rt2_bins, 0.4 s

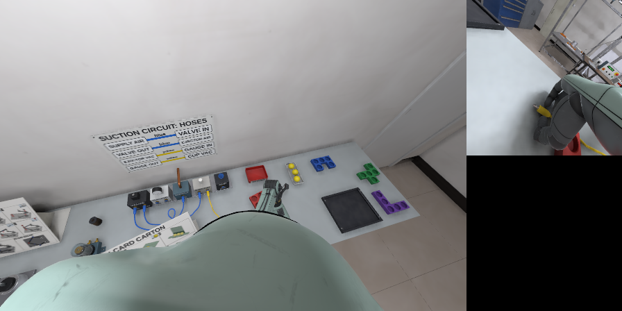R 422 -133 -2, 0 0 -100, -71 -70 0, 14, tips 22 33 128, 23 79 130, 8 53 89, -13 49 79. Base. Head 20 55. Camera 99 25 993, 54 20 -82, 35 -94 0

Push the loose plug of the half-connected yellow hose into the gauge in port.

0 128 128 128 128 128 128 245 128 131 128 129 122 128 128 128 128 128 128 128 128 128 128 128 128
